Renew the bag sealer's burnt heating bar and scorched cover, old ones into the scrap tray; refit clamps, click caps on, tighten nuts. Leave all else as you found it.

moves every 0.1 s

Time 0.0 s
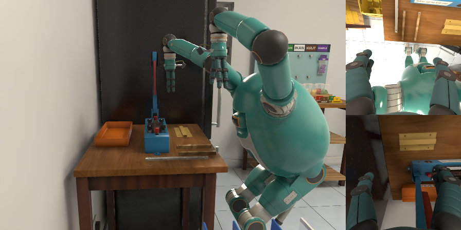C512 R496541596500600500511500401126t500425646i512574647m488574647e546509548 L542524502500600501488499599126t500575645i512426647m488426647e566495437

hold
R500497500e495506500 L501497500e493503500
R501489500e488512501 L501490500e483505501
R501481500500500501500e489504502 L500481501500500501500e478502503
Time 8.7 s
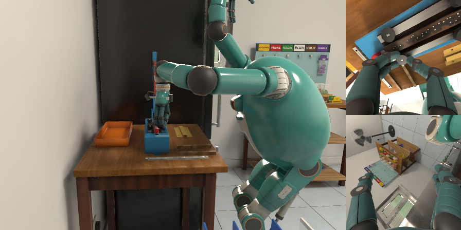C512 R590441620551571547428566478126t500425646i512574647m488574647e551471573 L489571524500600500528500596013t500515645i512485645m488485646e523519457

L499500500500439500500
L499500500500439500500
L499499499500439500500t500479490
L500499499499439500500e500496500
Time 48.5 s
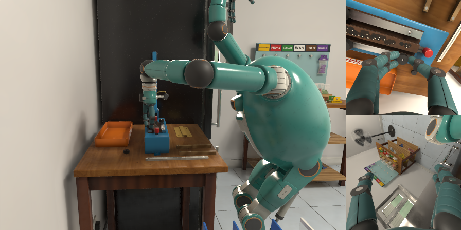C512 R590441620551571547428566478126t500425646i512574647m488574647e551471573 L476571522500600500532500405019t500519645i512484646m488482646e521514462

hold
L500500500500502500500t500502500i500497500
L500500500500519500500t500502500i500497500m500499500
L499500500500541500500
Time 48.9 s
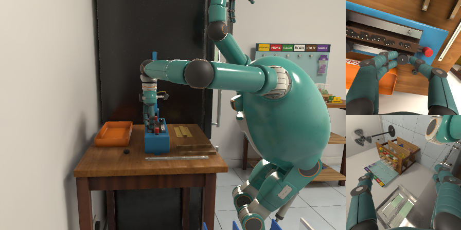C512 R590441620551571547428566478126t500425646i512574647m488574647e551471573 L476571522500600500522500402025t500522645i512480646m488479646e521515462

L499500500500554500500m500499500
L499500500500558499500
L500500500500558499500
L500500501500557500500
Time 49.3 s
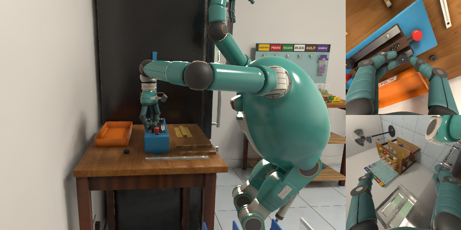C512 R590441620551571547428566478126t500425646i512574647m488574647e551471573 L475571522500600500443500418027t500523645i512478646m488478646e520516462

L500500501500557500500
L499500500500557500500
L499500500500557500500e500499500
L500500501501557500500t500498500i500501500m500502500
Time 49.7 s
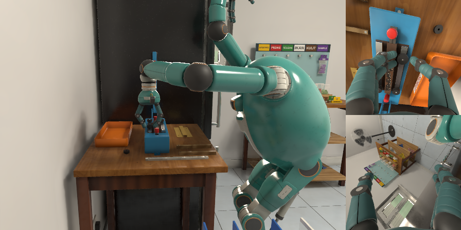C512 R590441620551571547428566478126t500425646i512574647m488574647e551471573 L475571522500600500401500488027t500523645i512478646m488478646e520517463

L500500501501558499500t500495500i500504500m500504500
L500500500500556500500
L500500500500538500500t500495500m500504500
L500500500500516500500t500496500i500504500m500504500
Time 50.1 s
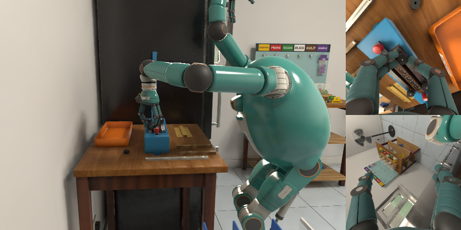C512 R590441620551572547428566478126t500425646i512574647m488574647e551471574 L475571522500600500419500558020t500519646i512482646m488482646e520518463

Lt500501500
L501500500t500498499i500500501m500501500
L501500500500498500500t500492497i500503499m500505498
L500500500500481500500t500485494i500507497m500509497
